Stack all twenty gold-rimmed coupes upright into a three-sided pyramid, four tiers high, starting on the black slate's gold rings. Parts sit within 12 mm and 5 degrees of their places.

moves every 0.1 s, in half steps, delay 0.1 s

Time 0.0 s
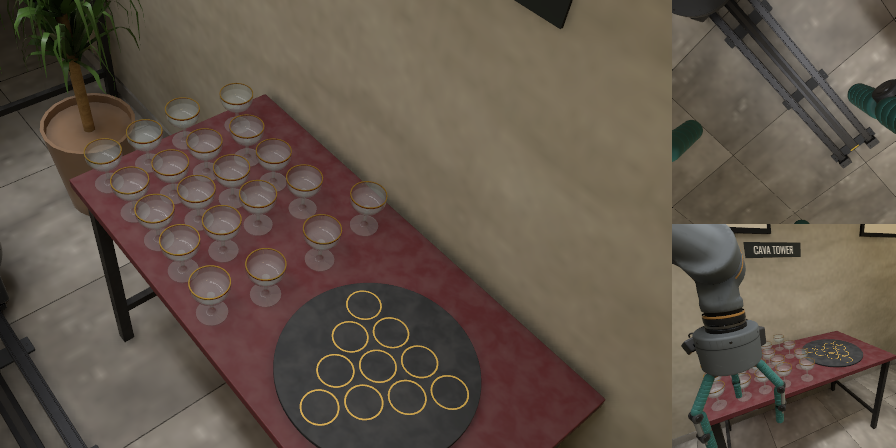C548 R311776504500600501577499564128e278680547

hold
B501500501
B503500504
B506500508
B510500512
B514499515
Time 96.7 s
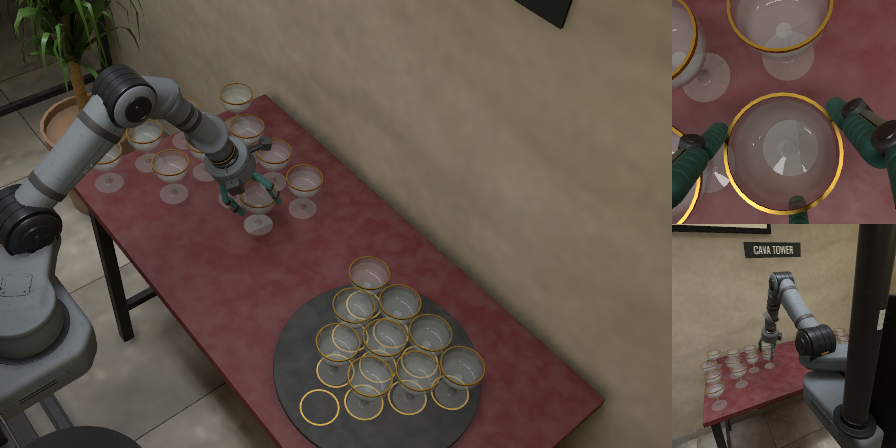C548 R478826560534590527590478461092e422718513

hold
hold
hold
R500486500
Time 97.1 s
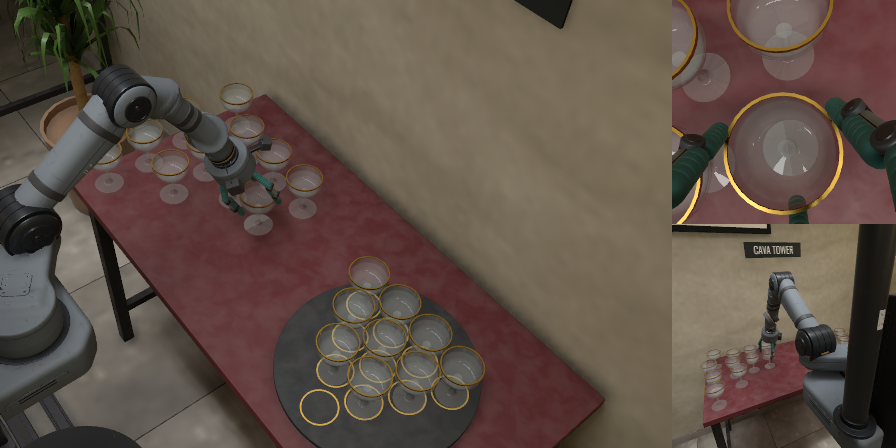C548 R478826560534590527590478461092e422717513

R500464500
R503446482
R510440452
R519450423
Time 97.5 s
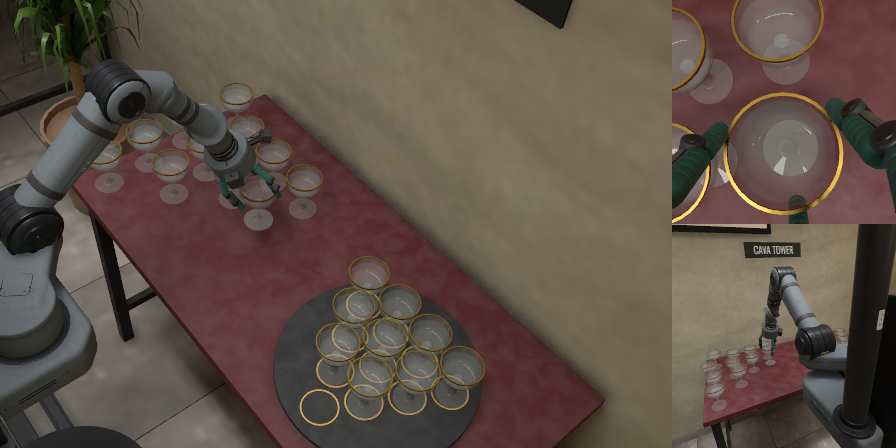C548 R479817555534590527590478461091e420710508

R525470405
R526488395
R526496391498500502500e514480441
R524500389
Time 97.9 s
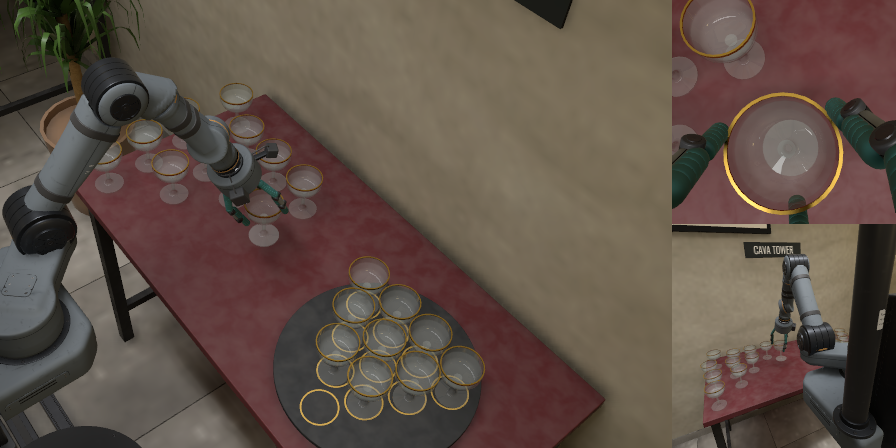C548 R483812537534590528590478461091e423703498

R522502389
R522502389
R524502389
R524502391
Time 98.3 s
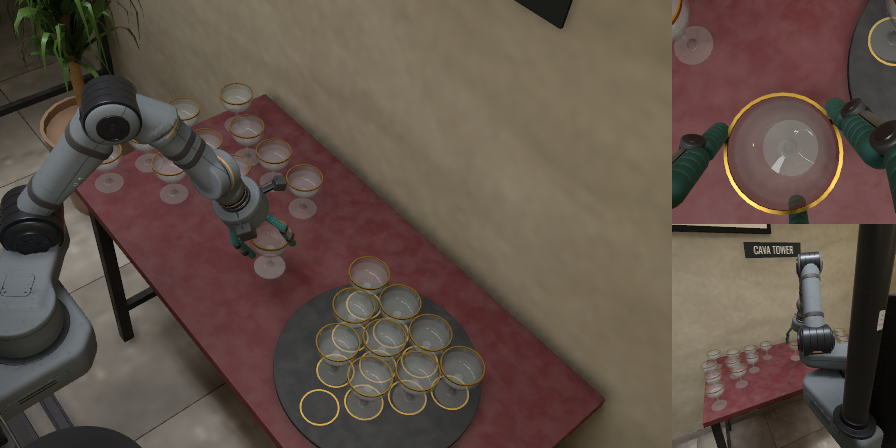C548 R488812511533590528590479461091e424703483

R524502391
R524500391
R524500391
R524500393
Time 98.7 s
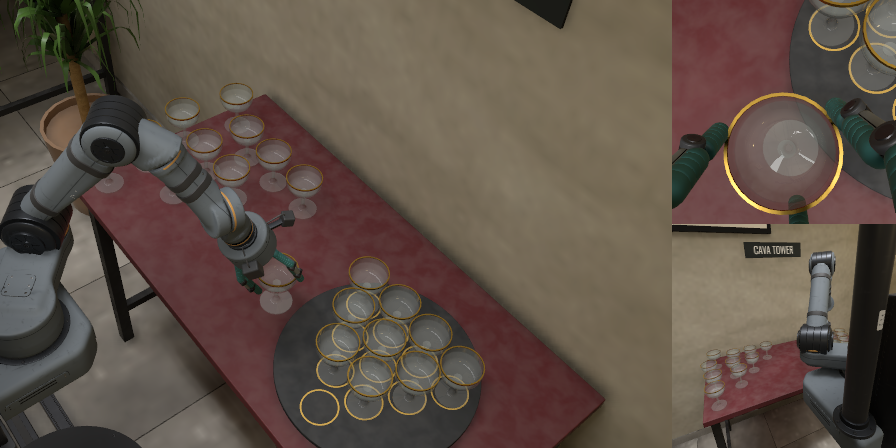C548 R493812487533590528590478462091e428703471

R524500393
R524500393
R524500393
R524500393
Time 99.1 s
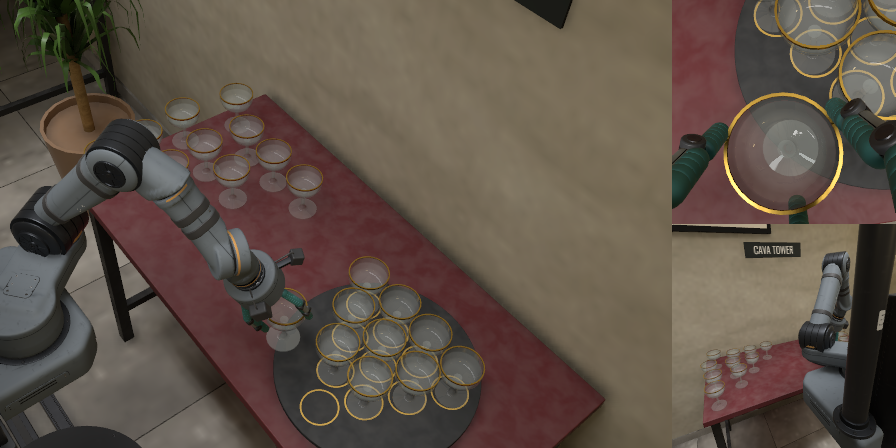C548 R498812464533590528590478462091e434704459

R524500393
R526500393
R528502395e530526439
R537508409
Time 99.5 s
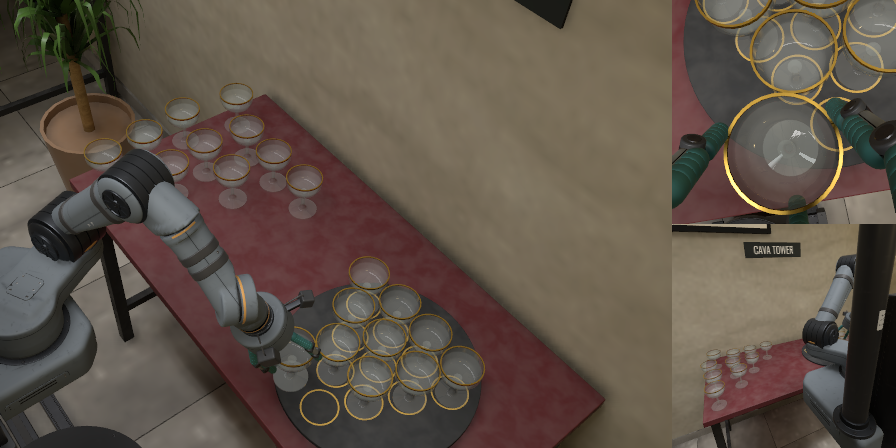C548 R503812444533590528590479462091e440707448

R546516432
R549520464
R538520497
R522512513
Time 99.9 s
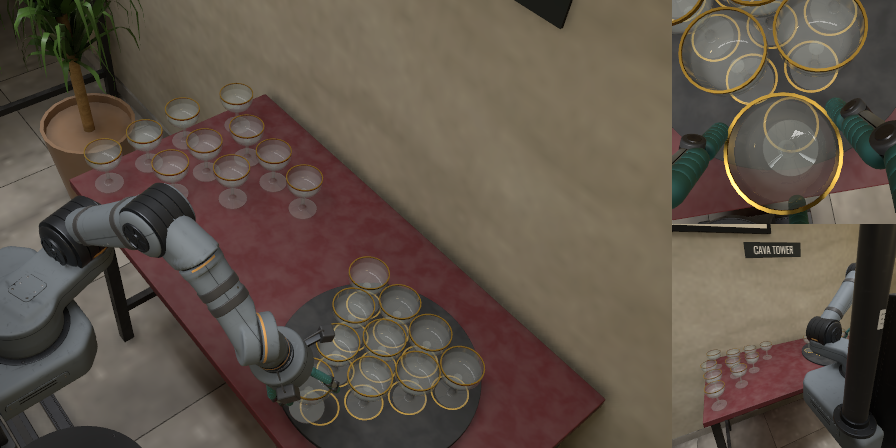C548 R512817431533590528590479462091e450714438

hold
R502500504
hold
hold
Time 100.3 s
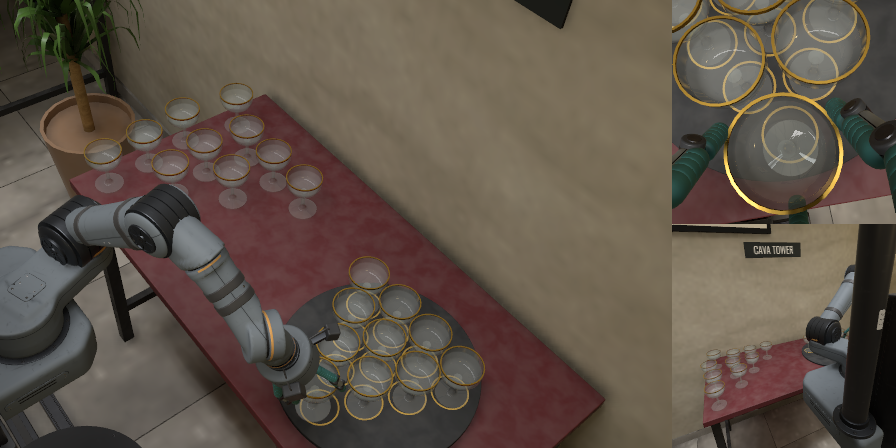C548 R514817433534590527590478462091e450715439

R508510506
R514522509
R514524509
R510520506500500498500
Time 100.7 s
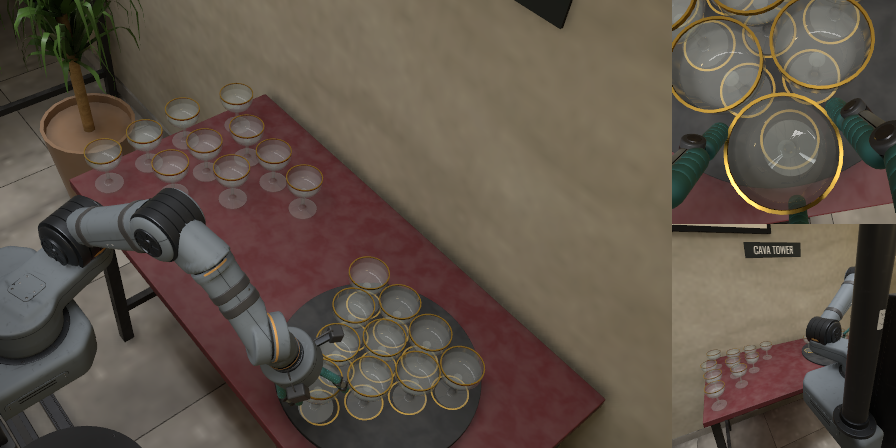C548 R516820434533590527590478462091e452717439

R504514502
R500508500
R500504502
hold
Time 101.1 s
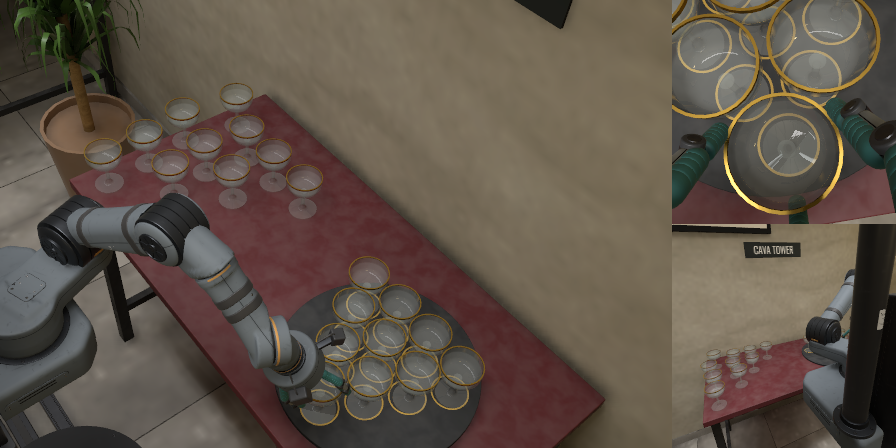C548 R517823434534590527590478462091e453719439

hold
R500502502500500500510
R500502500500500500507
hold
hold
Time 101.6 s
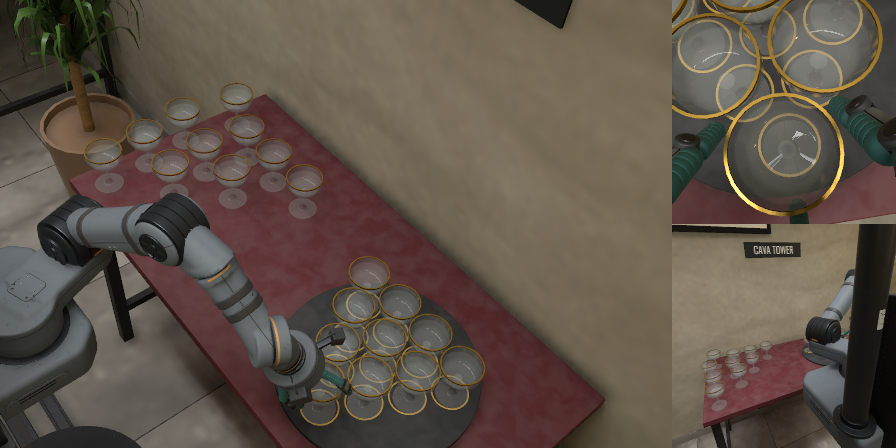C548 R517823435534590527590478462099e453719439

R496488496
R488466490
R478446497
R469430515
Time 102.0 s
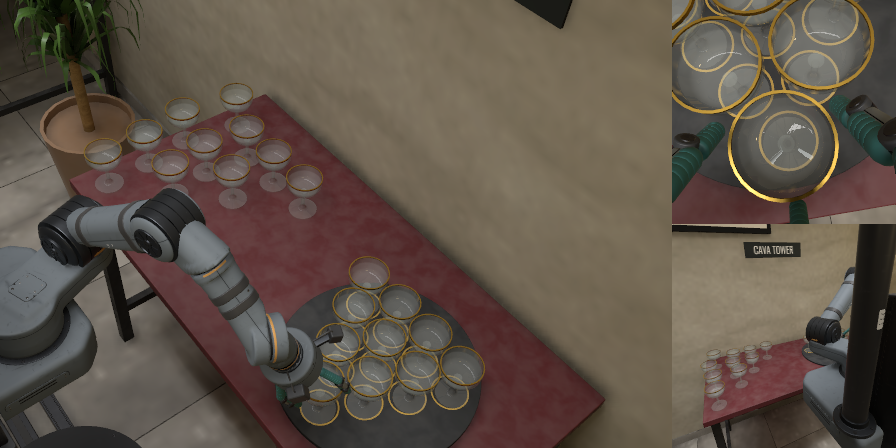C548 R514817434535590527589477462099e450715439

R470438547
R475462583
R482488607502498500500
R488500615
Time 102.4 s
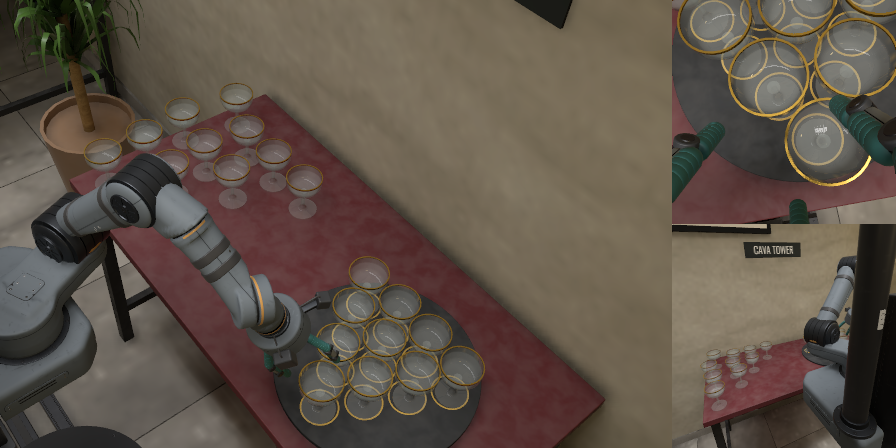C548 R509808449535590527589477462099e441707451

R490504612502500500500
R490504612
R490506612502500498500
R490508612
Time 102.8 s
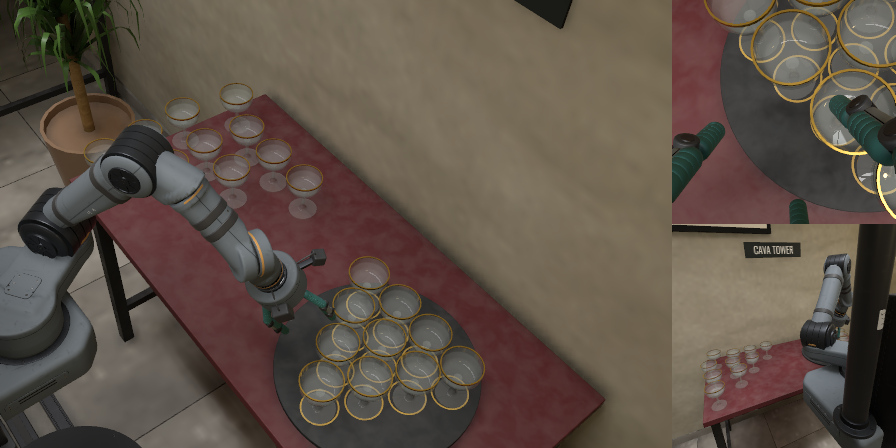C548 R507809474535589528589477461099e437705463

R488506611502500498500
R490506612
R490506612502498498500
R490506612
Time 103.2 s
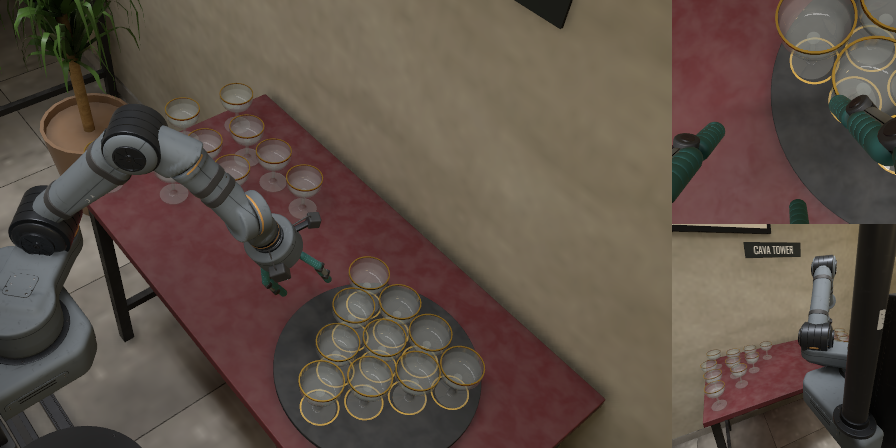C548 R505811498536589529589477461099e435706476

R490504610502500498500e486512557
R490504612
R490506612502500498500
R492506612504500496500
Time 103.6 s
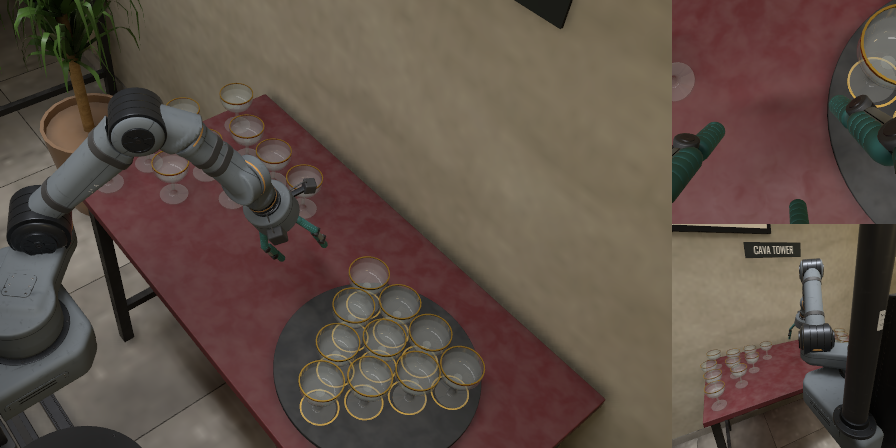C548 R503812522537588530589476461099e434708489

R492504612
R490504614
R492504612502500498500
R490506612504500498500
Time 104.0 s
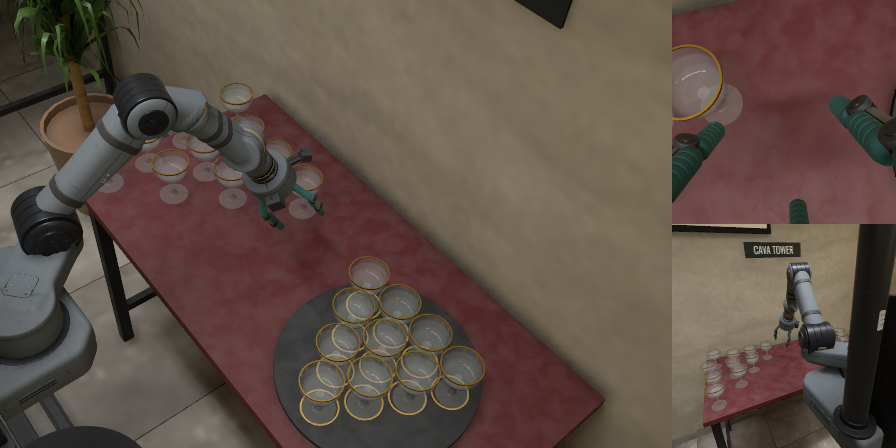C548 R502814546538587530589475461099e435711501

R488504609
R490504600
R493504580
R494502556
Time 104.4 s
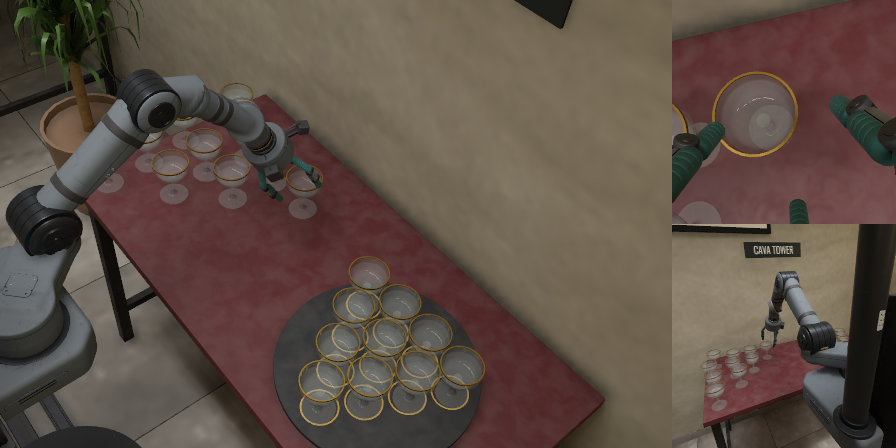C548 R500815567538587531589475461099e433719513

R497500532
R499500514
hold
R500500500
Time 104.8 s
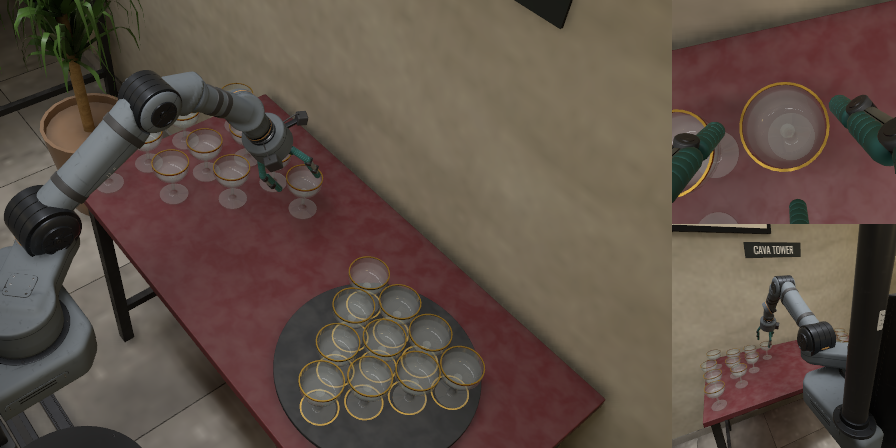C548 R499815571538587531588475461099e433721515

hold
R506510504500500500504
R516532511
R523546515
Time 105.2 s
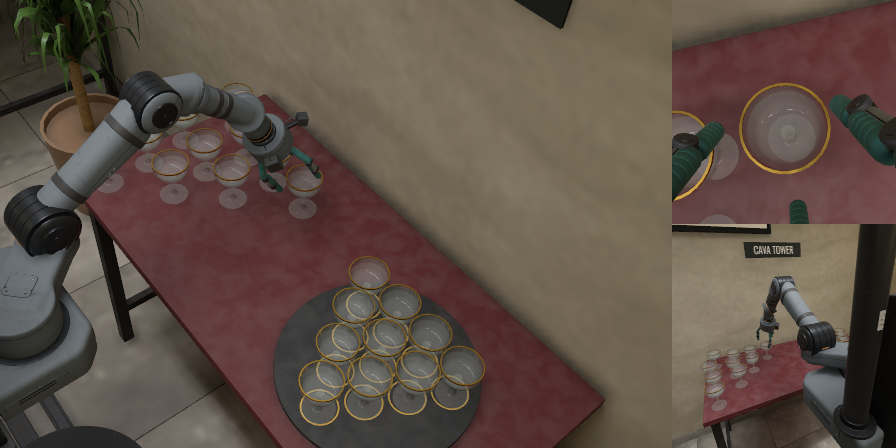C548 R501818572538587531588475460103e435724516

R523546515
R517534513
R510524510502500498500
R506514506
